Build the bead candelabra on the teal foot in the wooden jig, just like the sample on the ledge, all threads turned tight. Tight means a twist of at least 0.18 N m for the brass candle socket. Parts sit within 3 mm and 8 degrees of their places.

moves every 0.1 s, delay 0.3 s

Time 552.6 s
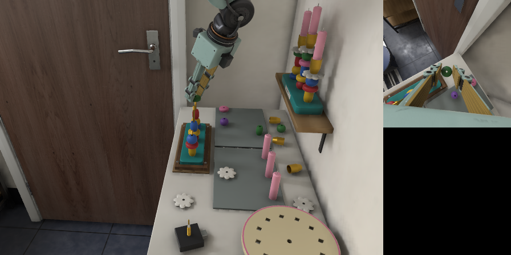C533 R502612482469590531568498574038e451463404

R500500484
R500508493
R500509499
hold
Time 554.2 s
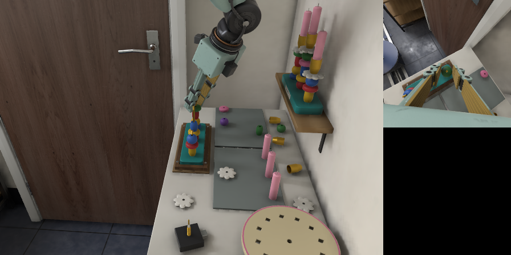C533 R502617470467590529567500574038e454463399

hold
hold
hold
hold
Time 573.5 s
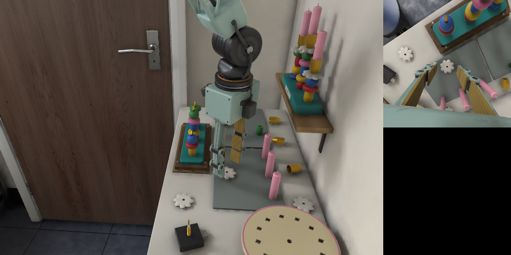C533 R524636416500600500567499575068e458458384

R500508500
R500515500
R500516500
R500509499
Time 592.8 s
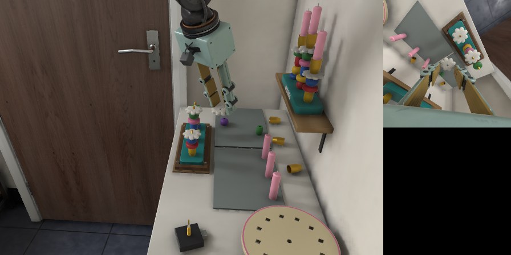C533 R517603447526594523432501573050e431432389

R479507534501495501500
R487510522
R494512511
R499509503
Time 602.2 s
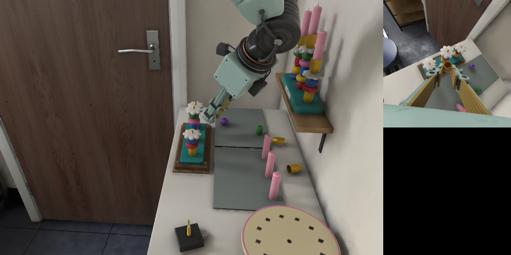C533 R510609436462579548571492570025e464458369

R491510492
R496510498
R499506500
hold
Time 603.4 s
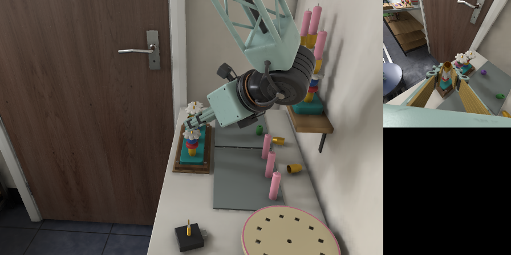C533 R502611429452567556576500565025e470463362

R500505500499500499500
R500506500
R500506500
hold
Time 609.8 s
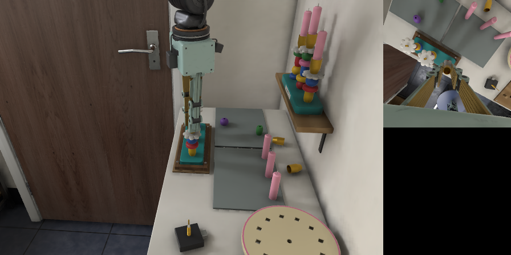C533 R499612432500600500531500405025e435437391

R500500499500534500500
R500500500500541500500
R500500500500541500500
R500500500500540500500
R500500500500540500500
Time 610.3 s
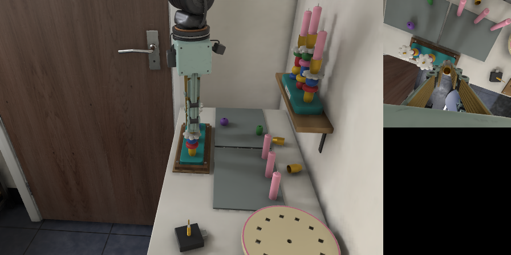C533 R499612432500600500499500400025e435437391

R500500500500541500500
R500500500501541500500
R500500500501540500500
R500500500500540500500
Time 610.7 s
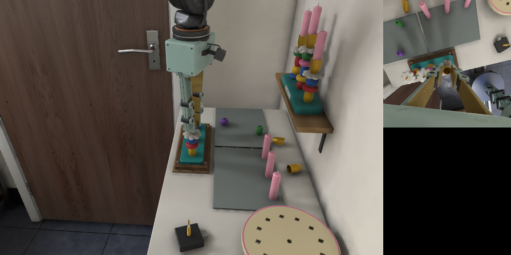C533 R499612432500600500442500419025e435437391

R500500501500541500500
R500500501500541500500
R501500501500540500500
R501500501500540500500
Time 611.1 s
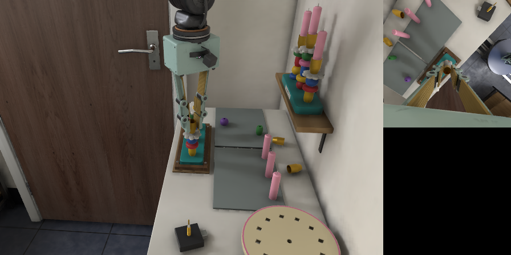C533 R499612432500600500406500467025e435437391

R501500501501541500500
R501500501500541500500
R501500501500540500500
R501500501500540499500
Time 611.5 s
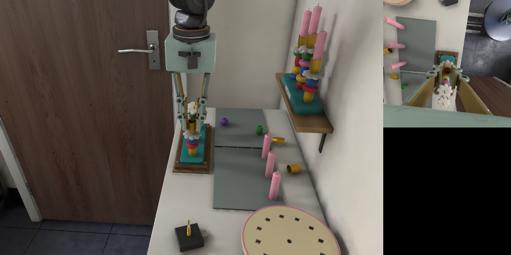C533 R499612432500600500404500527025e436437391

R501500500501540499500
R501500500500541500500
R501500500500541500500
R500500500500540499500
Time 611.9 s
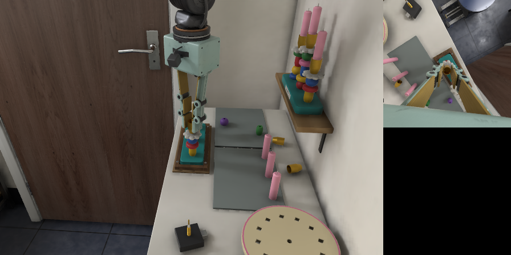C533 R499612432500600500442500582025e435437391

R501500500500540499500
R501500500500541500500
R501500500500541500500
R501500500500540500500
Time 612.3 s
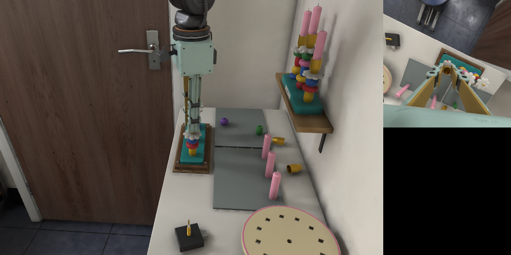C533 R499612432500600500492500600025e435437391

R500500500500540499500
R501500499500541500500
R501500499500541500500
R501500499500540500500
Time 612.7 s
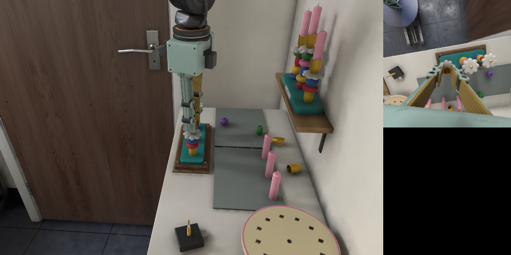C533 R499612432500600500557500582025e435437391

R500500499500540499500
R500500499500541499500
R500500499500541500500
R500500499500540500500
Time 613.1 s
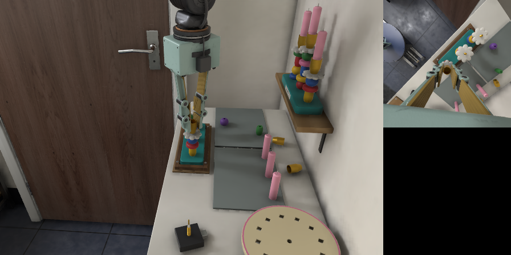C533 R499612432500600500591500542025e435437391

R500500499500540500500
R500500499500541500500
R500500499500541500500
R500500499500535500511
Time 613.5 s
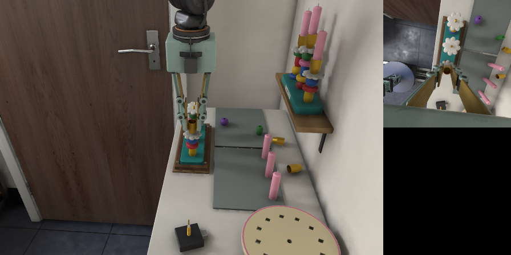C533 R499612432500600500598500482025e435437391

R500500499500521500500
R499500500500508500500
hold
R500500500
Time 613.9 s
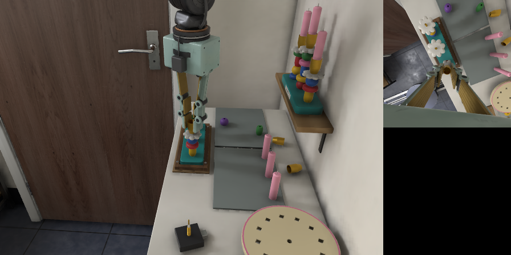C533 R499612432500600500573500432026e436437391

hold
hold
hold
hold
R500500500500483500500
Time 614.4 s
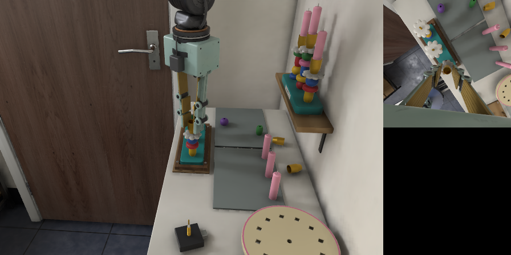C533 R499612432500600500572500431036e436437391

R500500500500466500500
R500500500500460500500
R500500500500459500500
R500500500500459500500
R500500500500459500500
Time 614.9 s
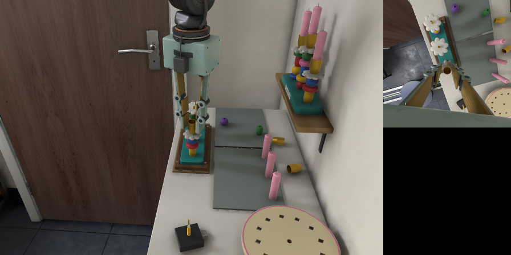C533 R499612432500600500596500471036e436437391

R500500500500459500500
R500500500500460500500
R500500500500460500500
R500500500500459500500
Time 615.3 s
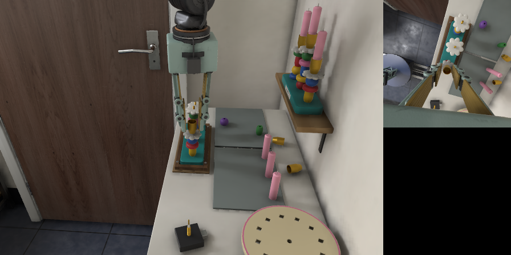C533 R499612432500600500597500525036e436437391

R500500500500459500500
R500500500500459500500
R500500500500460500500
R500500500500460500500
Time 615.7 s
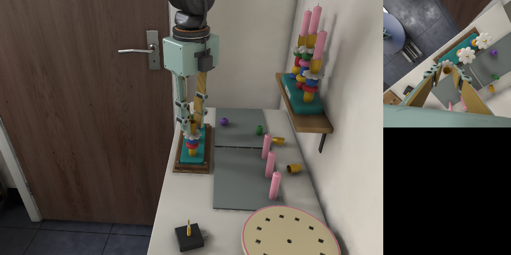C533 R499612432500600500564500576036e436437391

R500500500500460500500
R500500500500459500500
R500500500500459500500
R500500500500459500500
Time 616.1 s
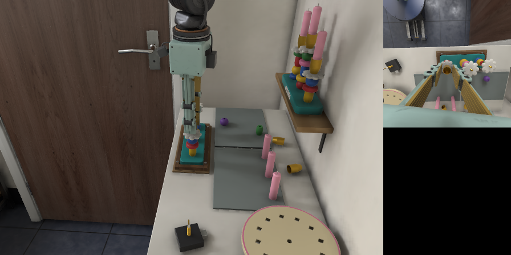C533 R499612432500600500509500600036e436437391

R500500500500460500500
R500500500500460500500
R500500500500459500500
R500500500500459500500
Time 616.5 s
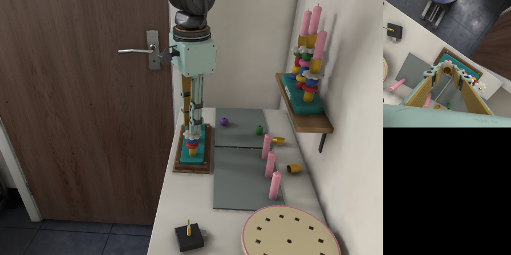C533 R499612432500600500450500587036e436437391

R500500500500460499500
R500500500500460499500
R500499500500459500500
R500500500500459500500
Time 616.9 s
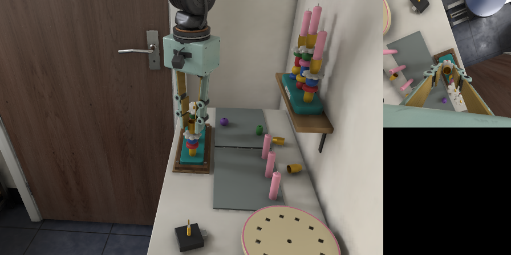C533 R499612432500600500409500542036e436437391

R500500500500459500500
R500500500500459500500
R500500500500459500500
R500500500500460500500
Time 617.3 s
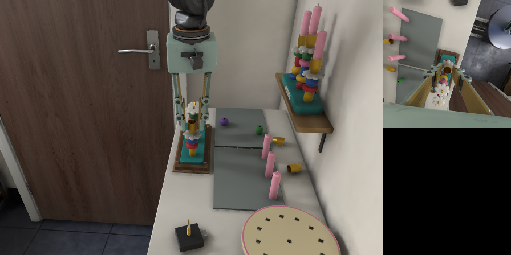C533 R499612432500600500402500482036e435437391

R500500500500460500500
R500500500500460500500
R500500500500459500500
R500500500500459500500
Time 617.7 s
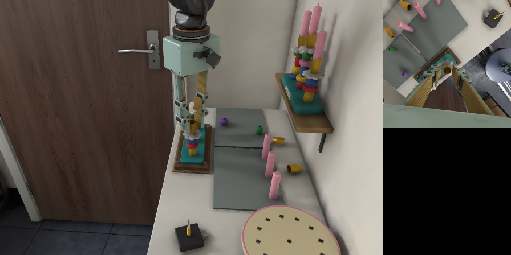C533 R499612432500600500430500429036e436437391

R500500500500459500500
R500500500500459500500
R500500500500460500500
R500500500500465500464
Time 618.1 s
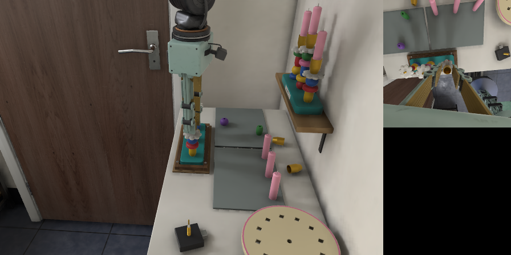C533 R499612432500600500484500401036e436437391

R500500500500479500500
R500500500500497500500
R500500500500519500500
R500500500500534500500
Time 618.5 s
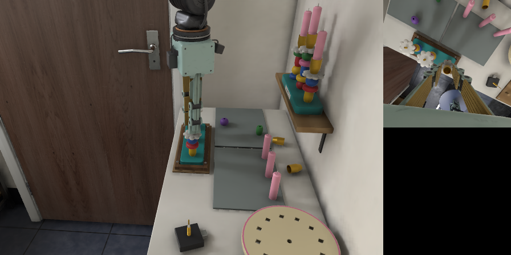C533 R499612432500600500532500405029e436437391

R500500500500540500500
R500500500500542500500
R500500500500541500500
R500500500500541500500
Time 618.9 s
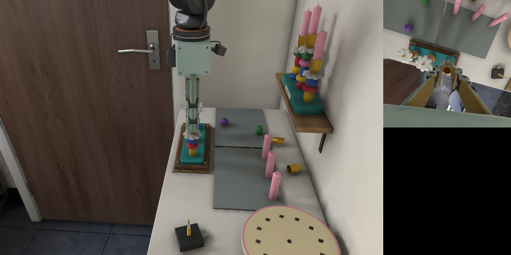C533 R499612432500600500492500400025e436437391

R500500500500541500500
R500500500500541500500
R500500500500540500500
R500500500500540500500
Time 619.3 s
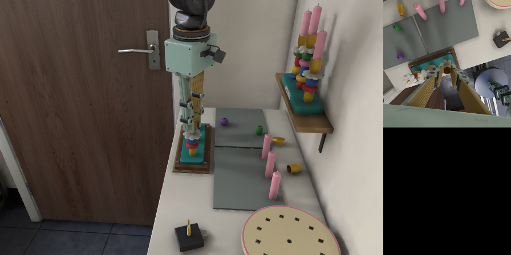C533 R499612432500600500435500424025e436437391

R500500500500541500500
R500500500500541500500
R500500500500541500500
R500500500500541500500
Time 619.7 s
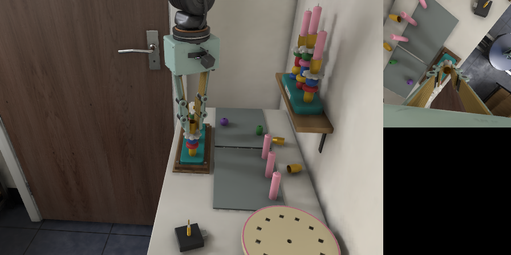C533 R499612432500600500402500483025e436437391

R500500500500541500500
R500500500500540500500
R500500500500540500500
R500500500500541500500
